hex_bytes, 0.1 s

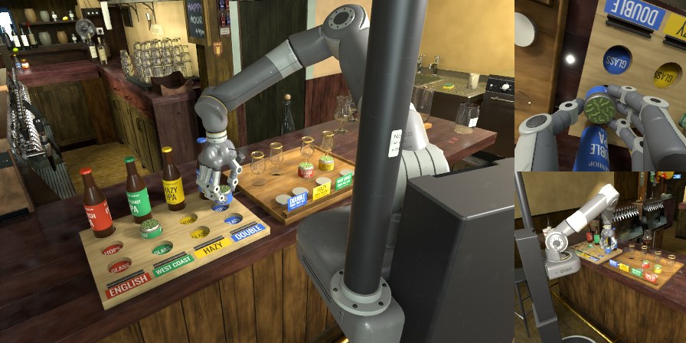R -132 541 926, 1 100 0, -68 1 -74, 51, tips 0 -38 175, 30 20 178, 0 36 178, -30 20 178. Base. Camera 622, -2 46 89, 100 4 0

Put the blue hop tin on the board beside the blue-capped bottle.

7F78268448097FB7D4C3A800800800800800800800800800800800800800800800
